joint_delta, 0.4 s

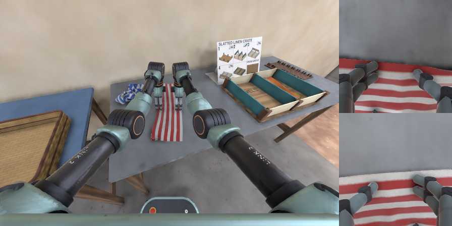R joints 66 -18 35 -7 -102 -164, 663 -55 18, -1 0 -100, -100 2 1, 62, tips 0 -40 145, 12 39 146, -12 39 146. L joints 65 -17 36 -7 -103 -166, 664 63 18, -1 0 -100, 100 1 -1, 62, tips 0 40 145, 12 -39 147, -12 -39 147. Torso joints 547. Base. Head 0 48. Camera 131 0 527, 67 0 -74, 0 -100 0

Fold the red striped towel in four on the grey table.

R502501492501507501476t500513500i500488500m500488500 L501502493501505500476t500488500i500513500m500512500 B500500500
